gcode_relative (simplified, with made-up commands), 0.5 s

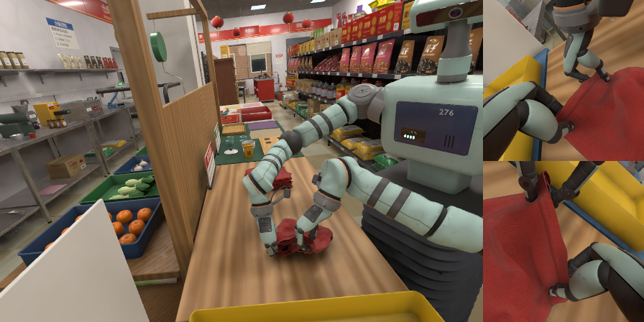R 564 -113 838, -26 -14 -96, 53 81 -26, 1, tips 12 28 106, 18 41 105, 7 43 106. L 511 -33 895, -10 -5 -99, -100 -1 10, 1, tips 11 -34 102, 14 -48 105, 3 -47 104. Base. Camera 842 330 1333, -39 -84 -37, -89 45 -10

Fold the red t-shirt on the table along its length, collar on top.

T1 G91 G1 X-0.6 Y-7.7 Z30.6 A2.6 B-5.1 C-1.6 S0.0
T1 M100 (thumb) -2.0 -14.2 9.0
T1 M100 (index) 1.5 9.6 5.9
T1 M100 (middle) -1.0 4.3 3.2
T2 G91 G1 X-0.4 Y-0.3 Z0.2 A0.0 B0.0 C0.0 S0.0
